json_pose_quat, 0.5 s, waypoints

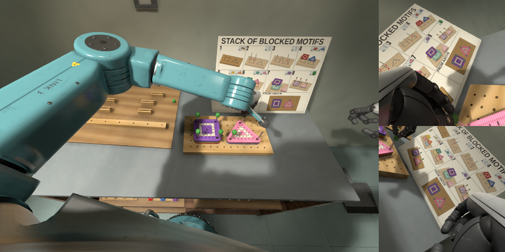R 556 -452 122, 8 9 -99, 71 69 12, 9, tips 18 30 107, 18 64 107, 7 43 74. L 544 -96 110, 13 -7 -99, -90 41 -14, 0, tips 15 -42 123, 24 -55 125, 6 -57 125. Base. Head 14 55. Camera 158 18 520, 56 14 -82, 24 -97 0
{"right": {"position": [0.556, -0.452, 0.122], "rotation": [0.021, 0.388, 0.920, 0.058], "gripper": 0.009, "thumb": [0.018, 0.030, 0.107], "index": [0.018, 0.064, 0.107], "middle": [0.007, 0.043, 0.074]}, "left": {"position": [0.544, -0.096, 0.110], "rotation": [0.035, -0.541, 0.838, -0.063], "gripper": 0.000, "thumb": [0.015, -0.042, 0.123], "index": [0.024, -0.055, 0.125], "middle": [0.006, -0.057, 0.125]}, "base": [0.000, 0.000, 0.000], "head": [0.244, 0.960]}

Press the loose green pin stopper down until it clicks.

{"right": {"position": [0.556, -0.452, 0.121], "thumb": [0.018, 0.029, 0.107], "middle": [0.007, 0.044, 0.073]}, "left": {"position": [0.544, -0.095, 0.109], "rotation": [0.035, -0.541, 0.838, -0.062], "gripper": 0.019, "thumb": [0.015, -0.029, 0.124], "index": [0.024, -0.064, 0.125], "middle": [0.006, -0.064, 0.125]}, "head": [0.243, 0.960]}
